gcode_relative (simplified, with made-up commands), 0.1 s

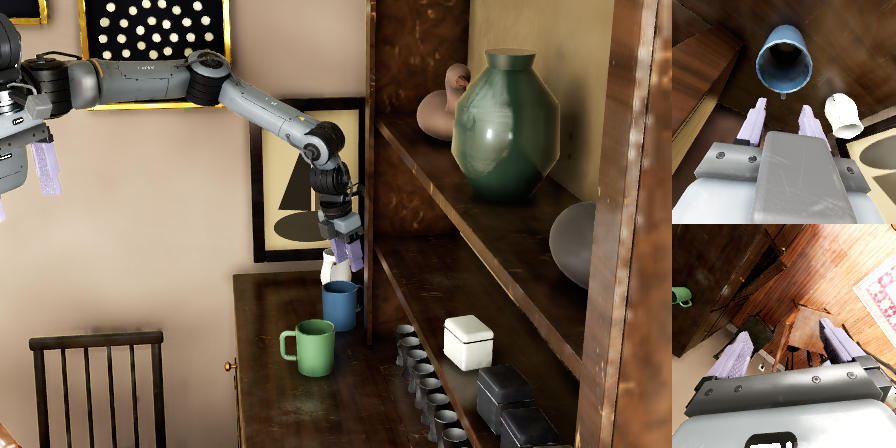R 389 -241 511, 9 7 -99, -9 -99 -8, 94. L 529 610 145, 12 23 -97, -84 54 2, 48. Base. Camera 1229 -1198 873, -36 88 -31, 93 37 0

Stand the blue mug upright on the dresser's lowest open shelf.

T2 G91 G1 X4.5 Y4.4 Z-4.8 A-0.3 B-0.1 C1.2 S48.4
